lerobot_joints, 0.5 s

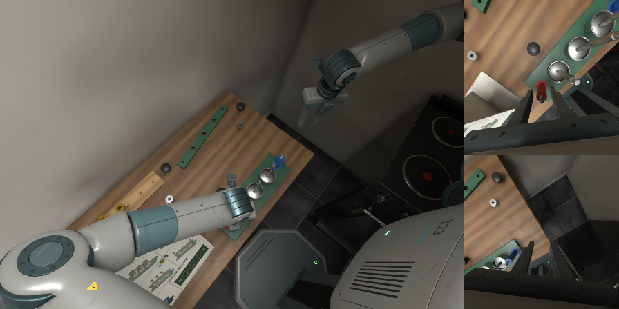R joints 96 65 -116 129 -102 73 -79, 444 -340 171, 0 -1 -100, -57 -82 1, 40. L joints 88 24 -125 130 -116 64 -101, 390 101 80, 0 0 -100, -55 -83 0, 45. Torso joints 894. Base. Camera 333 211 876, 26 -33 -91, -70 -72 6
{"right_j1.pos": 96.5, "right_j2.pos": 64.7, "right_j3.pos": -116.4, "right_j4.pos": 129.5, "right_j5.pos": -101.6, "right_j6.pos": 73.1, "right_j7.pos": -79.2, "right_grip.pos": 31, "left_j1.pos": 88.4, "left_j2.pos": 23.8, "left_j3.pos": -125.4, "left_j4.pos": 129.7, "left_j5.pos": -116.2, "left_j6.pos": 64.1, "left_j7.pos": -101.1, "left_grip.pos": 35, "t1.pos": 894.2, "forward.pos": 0.0, "left.pos": 0.0, "turn_left.pos": 0.0}

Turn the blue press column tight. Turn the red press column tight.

{"right_j1.pos": 91.9, "right_j2.pos": 46.1, "right_j3.pos": -114.7, "right_j4.pos": 134.1, "right_j5.pos": -105.9, "right_j6.pos": 72.6, "right_j7.pos": -54.9, "right_grip.pos": 35, "left_j1.pos": 88.5, "left_j2.pos": 23.8, "left_j3.pos": -125.3, "left_j4.pos": 129.8, "left_j5.pos": -116.1, "left_j6.pos": 64.2, "left_j7.pos": -101.0, "left_grip.pos": 35, "t1.pos": 892.9, "forward.pos": 0.0, "left.pos": 0.0, "turn_left.pos": 0.0}
